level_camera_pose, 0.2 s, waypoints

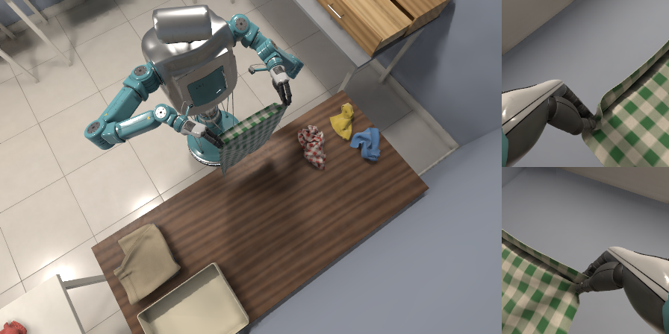R -115 930 375, 72 60 -34, 44 -78 -43, 0, tips 14 40 126, 21 51 126, 4 50 126. L 136 931 544, 29 62 -73, -23 78 57, 0, tips 14 -34 125, 17 -47 124, 5 -48 126. Base. Camera 1487, 0 96 29, 100 0 0
R471732344572560466544422457000t500500500i500500500m500500500 L534733386529562427477578557000t500500500i500500500m500500500 B500500500

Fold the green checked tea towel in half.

Rt504528490i499482493m501491495 Lt503477492i502512495m500508496
